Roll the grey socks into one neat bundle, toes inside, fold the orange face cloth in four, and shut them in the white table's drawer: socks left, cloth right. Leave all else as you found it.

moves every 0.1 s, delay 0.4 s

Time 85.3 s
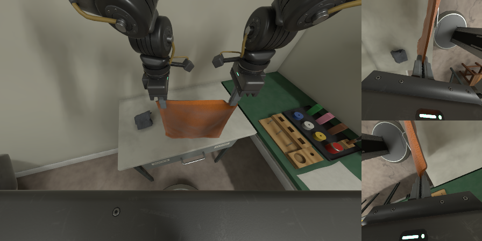C555 R546581325500600500500500600003e599488299 L485584325500600500500500400003e426494313 E500555

R498539524 L502540523
R499537532 L501538531
R499532535 L500533535
R500529536e487521521 L500529535501500500500
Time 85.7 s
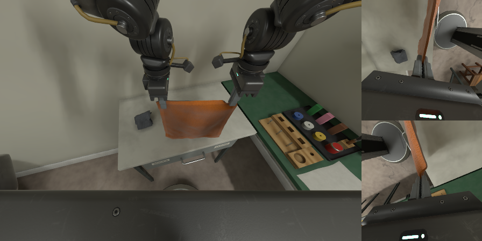C555 R545583326500600500500500600003e599489301 L485586326500600500500500400003e427496315 E500555

R500528536e489523520 L500528536
R500528537e491531522 L500528537
R500529537e491533521 L500529538
R500528538e488530519 L500529538
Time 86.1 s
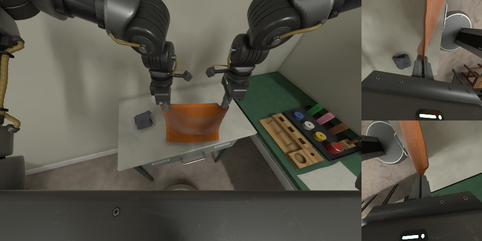C555 R545597336500600499500501600003e595499311 L486601336500600499500499400003e430506321 E500555

R500528538e488532518 L500528538
R499527538e486533518 L500527538
R500525538 L500525539
R500522541e479529514 L500523541
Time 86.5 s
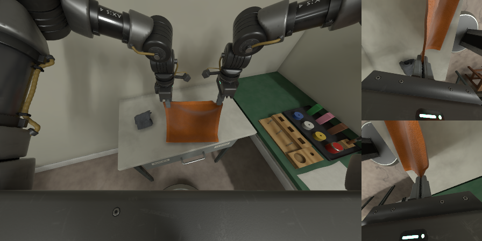C555 R545608351500600499500501600003e590510320 L486612351500600500500500400003e435515326 E500555

R500520542e476531513 L500520543e525535506
R499517540 L500517542e528539504
R499510527 L500511527e520528502
hold
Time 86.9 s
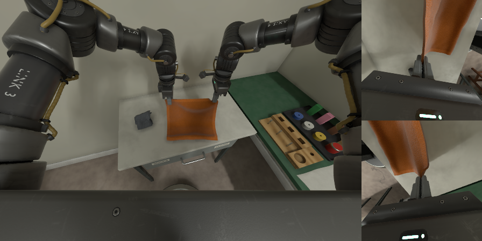C555 R545619366500600499500501600003e584522327 L486623366500600499500499400003e442526330 E500555

hold
hold
hold
R500500501
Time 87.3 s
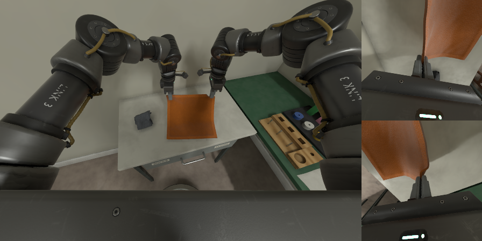C555 R545626381500600499500501600003e574533330 L486630380500600499500499400003e452539331 E500555

hold
L499500502
L499500501
L499501501
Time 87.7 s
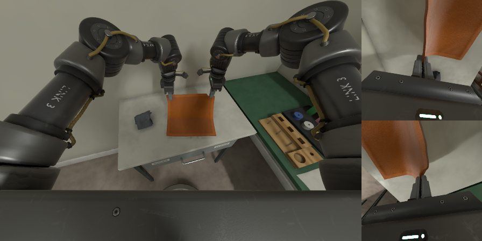C555 R545626382500600500500500600003e574533331 L486630381500600500500500400003e452539332 E500555

hold
hold
hold
hold
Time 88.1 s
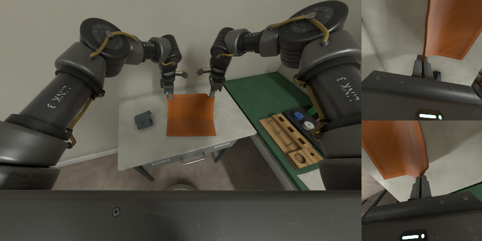C555 R545626382500600500500500600003e574533331 L485630382500600500500500400003e453540331 E500555

R501504485502500500500 L500502486502500500500
R501508470504500500500 L501504472504500500500
R501509460506500500500 L501504463506500500500
R500507459506500500500 L501503462506500500500
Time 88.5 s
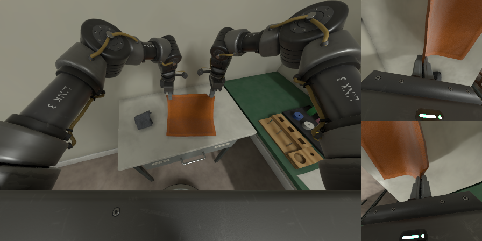C555 R545626381500600500500500600003e574533331 L485631382500600500500500400003e453540331 E500555

R500507460505500500500 L500504463505500500500
R500509461505499500500 L500507464505500500500e483497500
R499512462505499500500 L500511465505500500500e487499500
R500516464505500500500 L500514467505500500500e492502500
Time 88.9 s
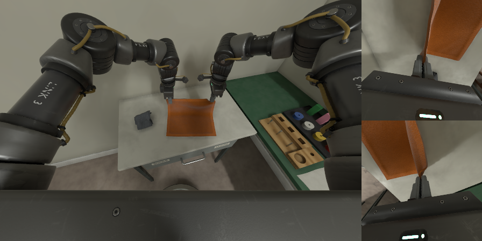C555 R545629372500600505500495600003e584531329 L486632373500600505500505400003e443537332 E500555

R500521466505500501500 L500518469505500500500
R500525469505500500500 L500522471505500500500
R500530473505500500500 L500526475505500500500
R500533479505500500500 L500530479505500500500
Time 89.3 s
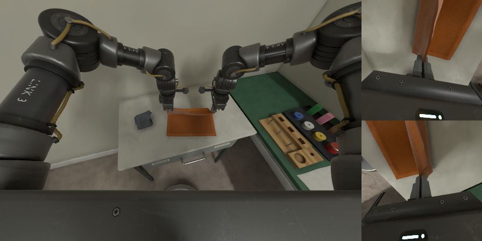C555 R545632357500599512500488599003e593531327 L486635359500599512500512401003e436536332 E500555

R500537484506500500500 L500533485506500500500
R500535489506500500513 L500533489506500500513
R500524493 L500522494
hold
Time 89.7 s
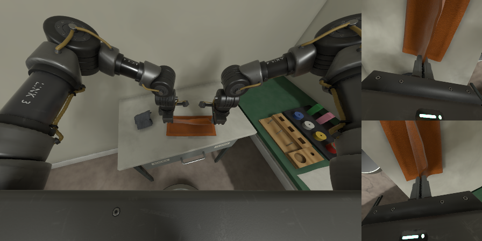C555 R545641345500598519500481598003e594537328 L486642348500598519500519402003e435540333 E500555

hold
R500500500500500500516 L500499500500500500516
R500499500 L500498500
R500497501 L500497500
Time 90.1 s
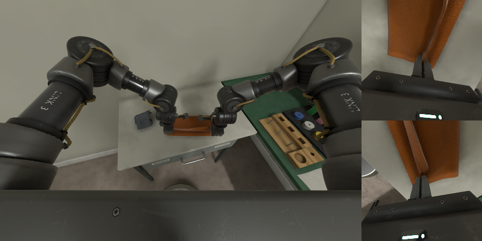C555 R545654340500597526500474597003e593549329 L486654343500597525500525403007e438550333 E500555

R500495501 L500496500
R499491500500501500512 L497491499500500500528e499491500
R495478497499504501500 L486473494498499499500e485473498
R489464498499509502500 L471456488495497499500e466461496
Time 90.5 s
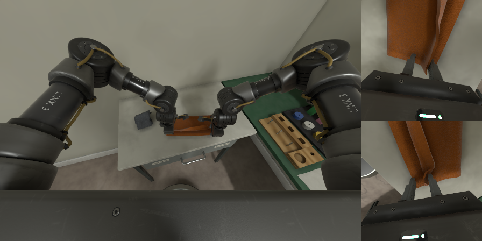C555 R545654340500597526500474597032e593549329 L486654343500597526500526403032e438550334 E500555

R477461504497519504500 L452457486494496499500e446463492
R466468512495529506500 L437467489494495499500e432472487
R458480519494535507500 L427479492493495499500e424479480
R456486523494536507500 L426481494493496499500
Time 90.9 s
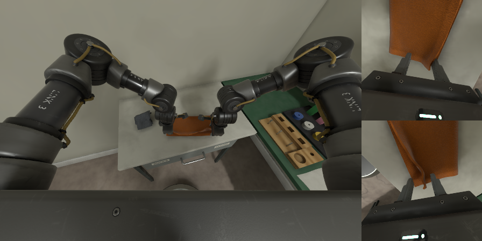C555 R544651339500597525502475597044e593546329 L484650342500597525500525403060e436546333 E500555

R455491521494536507500 L427482493493496500500
R454494518494537506500 L427481492493496500500
R451499513494537505500 L427482492493495500500
R450502509494536504500 L427483493493495500500e437501455
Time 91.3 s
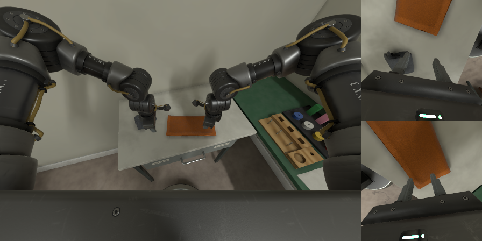C555 R533638344500598520536481591044e584537331 L462636338500598517507517402060e412533329 E500555

R449506505495536503500 L426483494493495500500
R450509501495536502500 L432483494494496500500
R450510499495536502500e448515494 L456488495
R453509498495534502500e450512491 L482494498498499501500
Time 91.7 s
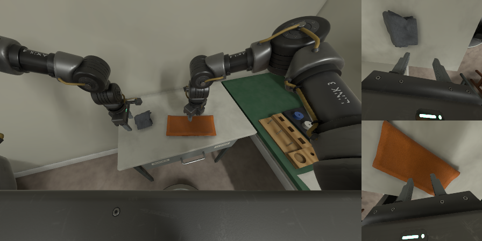C555 R515635351500599511577493564044e568539333 L434629335500600508512508401060e383529314 E500555

R470506499497523501500e467507493 L499499500
Re485503496
hold
hold
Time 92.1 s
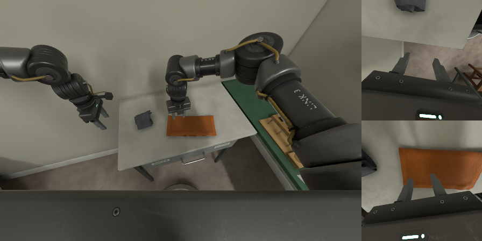C555 R495638352500600503598499520044e549547332 L409623333501600501517501402060e364530297 E500555

L500501499
hold
hold
R499500502 L500499500
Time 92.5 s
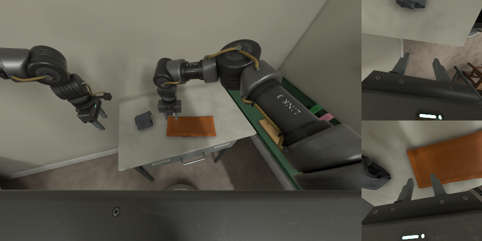C555 R487642351500600500600500499044e539550329 L408624333500600500517500402060e364531298 E500555

hold
R499500501
hold
hold
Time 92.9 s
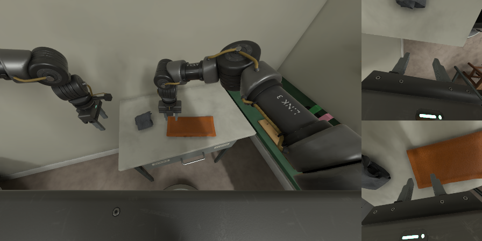C555 R487642351500600500600500500044e540550330 L408625333500600500517500402060e365531298 E500555

hold
R499512499500500500496
R498524498
R497533497500499500500
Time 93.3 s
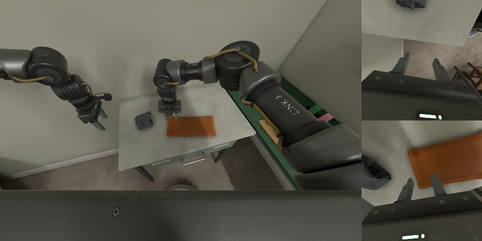C555 R487642352500600500600500500044e539550330 L408625333500600500518500402060e364531298 E500555

R496532498
R497528499
R500521500500500500500
R501512500
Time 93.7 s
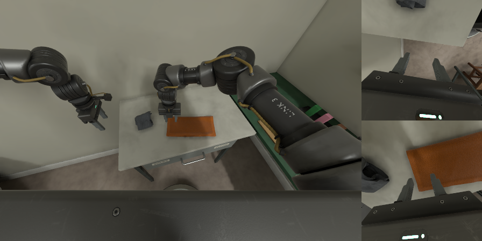C555 R486648352500600500600500500044e538553330 L408624333500600500518500402060e364531298 E500555

R500505499
hold
R500502499500500500490
R500502500500500500490
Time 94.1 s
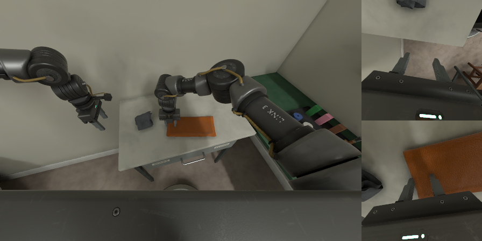C555 R486658351500600500600500501040e535561328 L408624333500600500518500402060e364531298 E500555

R500502500500500500490
hold
hold
hold
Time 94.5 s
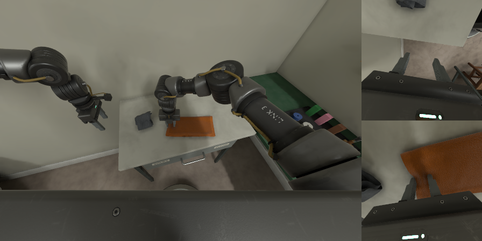C555 R485658351500600500600500501030e535562328 L408625333500600500518500402060e364531298 E500555

hold
hold
R500502500500500500490
R500502500500500500490
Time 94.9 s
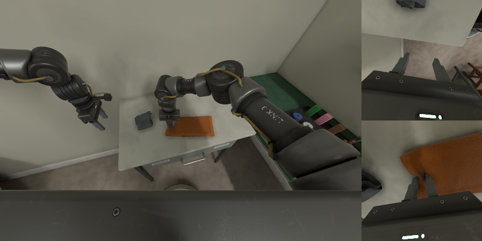C555 R485658351500600500600500501021e535562328 L408624333500600500518500402060e364531298 E500555

R501502500500500500494
R501502500500500500494
hold
hold
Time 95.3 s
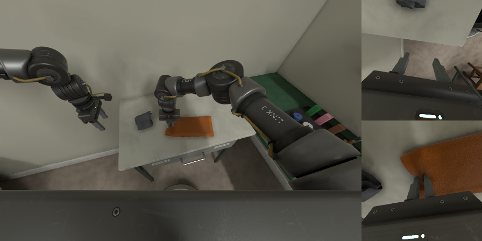C555 R485658351500600500600500501013e535562328 L408624333500600500518500402060e364531298 E500555

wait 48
R505485500
R509468500
R517458500
R523460499499500501500
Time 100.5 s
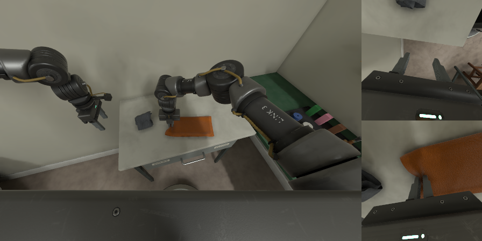C555 R485658351500600501600500501009e535561328 L408624333500600500518500402060e364531298 E500555

R530464500499500507500
R535469501499500513500
R541477501500500517500
R544484500499500519500
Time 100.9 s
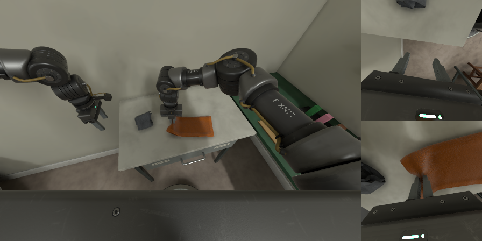C555 R490646351500600501600500501008e540554330 L408625333500600500518500402060e365531298 E500555

R546492500499500519500
R546499500499500518500
R545508500500500518500e578520476
R543515500500500518500
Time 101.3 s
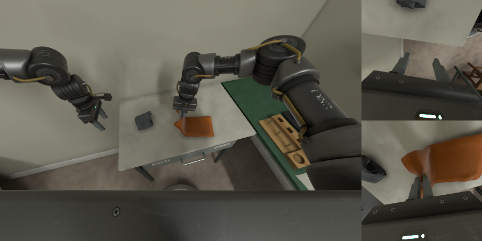C555 R504635351483599501599517501008e566548333 L408625333500600500518500402060e364531298 E500555

R539524500500500519500
R534531500499500519500
R525538500499500518500
R517539501500500517514
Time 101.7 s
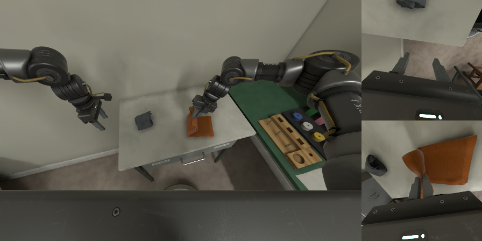C555 R521636352460592500592540501008e599553327 L408624333500600500518500402060e364531298 E500555

R507526500500500511500
R500509500500500505521
R496497500
R496496500
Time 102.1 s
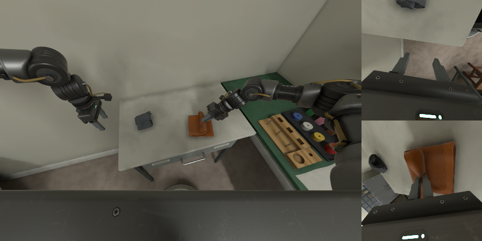C555 R533648352439579499579561501008e619567316 L408624333500600500518500402060e364531298 E500555

R497497500
R500499500
R513500500
R526500500
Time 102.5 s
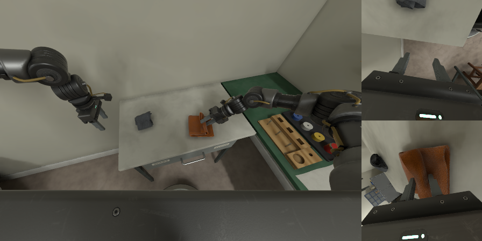C555 R534652352433574499574567501034e622573312 L408625333500600500518500402060e364531298 E500555

R535500500
R535498499500500499500
R529490500500500494500
R521481500500500486500e502470505
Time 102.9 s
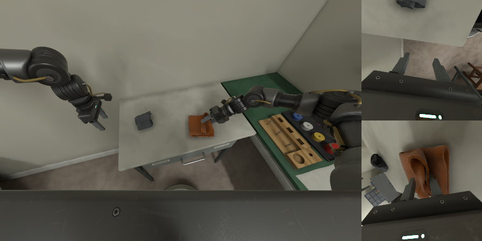C555 R536652352433574499574567501034e622573312 L408625333500600500518500402060e365531298 E500555

R513474501500500478500 L499500500
R509472500500500473500
R506471500500500470500
R505470500500500469500
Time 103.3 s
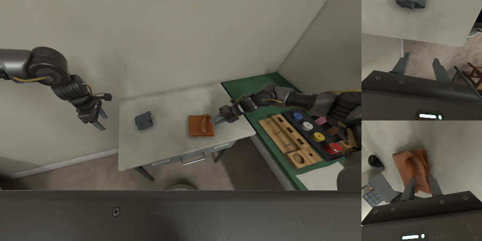C555 R548650352437577499577563501034e628570307 L407624333500600500518500402060e364531298 E500555

R503470500500499469500
R502471500500499471500e444454527
R501480500501500480500e456467518
hold
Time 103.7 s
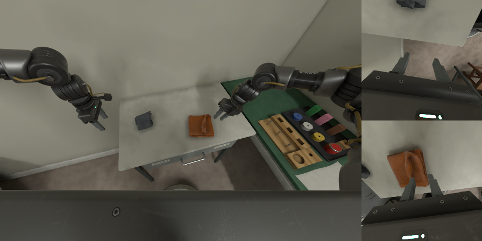C555 R553639352467595500595533500034e622554314 L408625333500600500518500402060e364531298 E500555

R501499499
hold
hold
hold
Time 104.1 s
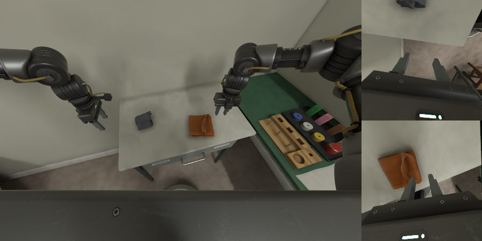C555 R554629352499600500600501501034e605538324 L408625333500600500518500402060e365531298 E500555

hold
R498500499
hold
hold
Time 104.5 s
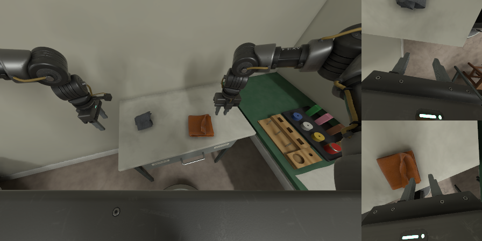C555 R553630352499600500600501501034e603538324 L407624333500600500518500402060e364531298 E500555

hold
hold
R478505498500500499466e477497507
R457511497500500498500e454499515
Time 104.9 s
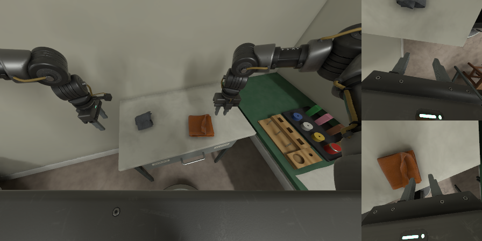C555 R553630352499600500600501501034e603538325 L408625333500600500518500402060e364531298 E500555

R442514496500500497500
R441514496500500497500
R444520495500500498500
R452526495500500498500
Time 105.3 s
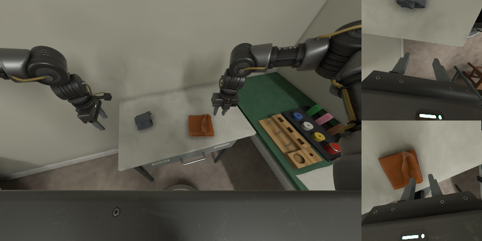C555 R548630351500600500600500501034e600536325 L407623333500600500517500402060e364529298 E500555

R468538497
R482548498500500499500
R494542500
R499528500501500500521
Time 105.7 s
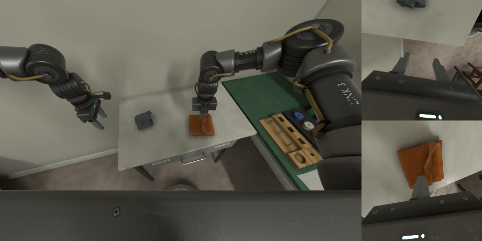C555 R527636350504600500600496501000e579539332 L408623333500600500518500402060e365530297 E500555

R506512500
R511503499500500501540
R514499500500500501537
R513499500500500500540e510494500
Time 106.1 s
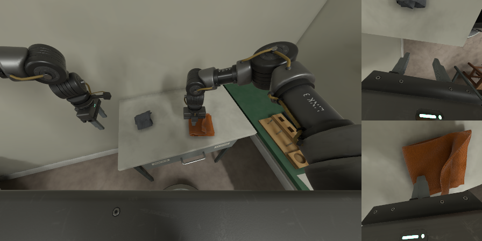C555 R519652349506600500600494500000e566552333 L408623333500600500518500402060e364530297 E500555

R513500500500500500529
R513499500500500500536
R513500500
R514499500500500500528
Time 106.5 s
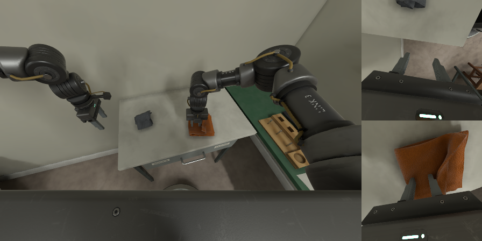C555 R523654349505600500600495500040e569554334 L408623333500600500518500402060e364530298 E500555

R514500500
R513499500
R508500500
R504496500
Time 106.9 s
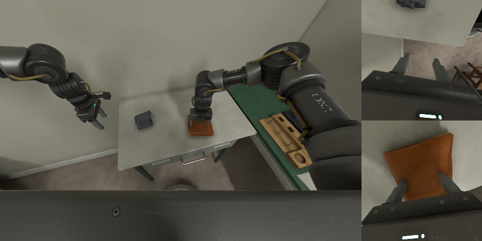C555 R528653349505600500600495500090e574552333 L408623333500600500518500402060e364530297 E500555

R504481500500500500500
R508463501500500501500
R516453500500500503500
R524455499500500503500
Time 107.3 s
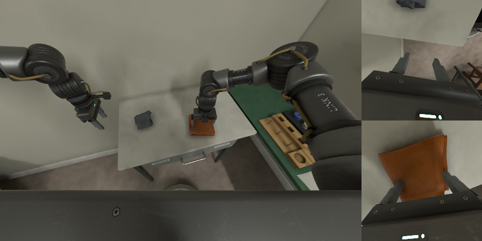C555 R532653349505600500600495501104e578551333 L408623333500600500518500402060e364530297 E500555

R531460500500500503500
R534465501
R523478500499500501500
R510491500
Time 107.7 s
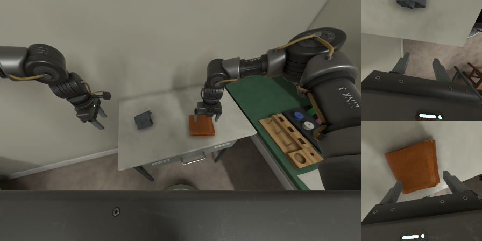C555 R537639349502600500600498500104e584543331 L408623333500600500518500402060e365530297 E500555

hold
R500500500500500500500
hold
R500500500
